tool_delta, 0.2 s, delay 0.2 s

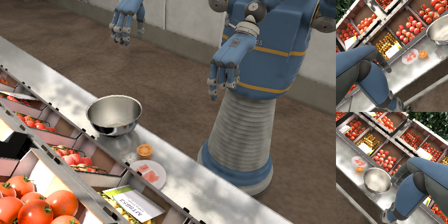R -163 502 1299, -3 99 -12, -44 -12 -89, 108, tips 27 6 198, 37 140 200, 7 141 200, -22 141 194. L 236 564 929, 6 99 -14, 70 6 71, 74, tips 26 -4 198, 27 -138 200, 11 -70 120, -18 -64 107. Camera 1731, 2 59 81, 100 -3 0

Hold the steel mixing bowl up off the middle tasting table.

R500555583479506484469t500515500i500481500m500480500r500480500 L572427567516480532484t500489500i500508500m500500498r500500498
